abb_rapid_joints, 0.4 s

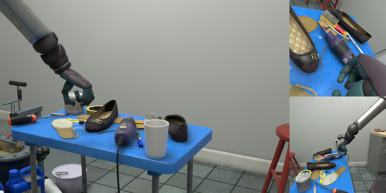R joints -69 39 -17 95 -29 36 84, 419 399 106, -10 1 -99, 99 -9 -10, 6, tips 17 32 106, 18 62 108, 6 43 74, -10 41 66, -21 39 60. Torso joints 489. Camera 286 -804 424, 28 93 -23, 96 -29 1
MoveAbsJ [-68.5,39.0,-17.3,94.7,-29.0,35.6,83.6], vmax, fine, tool0;
g_MoveTo 5.7;
Set_thumb [17.4,31.9,106.4];
Set_index [17.9,61.9,107.7];
Set_middle [6.4,43.4,74.2];
Set_ring [-9.6,40.5,66.0];
Set_little [-21.5,39.1,59.6];
Set_torso [488.9];

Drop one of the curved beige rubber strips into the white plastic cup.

MoveAbsJ [-68.8,45.1,-15.2,93.8,-28.7,30.2,83.4], vmax, fine, tool0;
g_MoveTo 6.3;
Set_thumb [17.4,31.3,106.9];
Set_index [17.9,62.5,107.2];
Set_middle [6.3,43.4,74.3];
Set_ring [-9.7,40.1,65.6];
Set_little [-21.4,39.1,59.6];
